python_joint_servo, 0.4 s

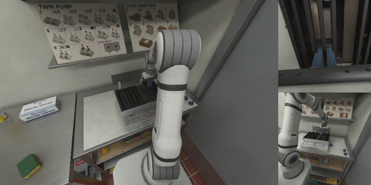R joints 19 17 104 0 59 -21, 524 -157 1063, 0 0 -100, -4 100 0, 9. Torso joints 505. Base. Camera 2 121 1542, 68 -25 -68, -35 -94 0
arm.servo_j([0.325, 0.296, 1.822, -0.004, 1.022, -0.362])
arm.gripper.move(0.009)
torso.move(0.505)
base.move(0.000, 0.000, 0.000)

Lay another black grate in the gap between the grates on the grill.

arm.servo_j([0.315, 0.310, 1.836, -0.006, 0.999, -0.350])
arm.gripper.move(0.000)
